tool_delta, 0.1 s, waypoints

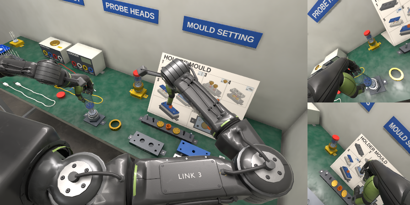R 76 514 505, 0 100 0, 26 0 97, 28, tips 16 17 106, 16 76 108, 6 44 74, -10 41 66, -21 39 59. L -279 576 566, 2 100 -1, -31 0 -95, 34, tips 15 -23 124, 21 -72 125, 4 -72 125, -12 -67 122, -28 -69 109. Camera 738, 1 73 68, 100 -2 0

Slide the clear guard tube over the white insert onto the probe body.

R499500500500500500501t499500500i500500500m500500500r500500499l500500500 L499500512500500500486t501491498i501506500m500502500r500500500l500499500
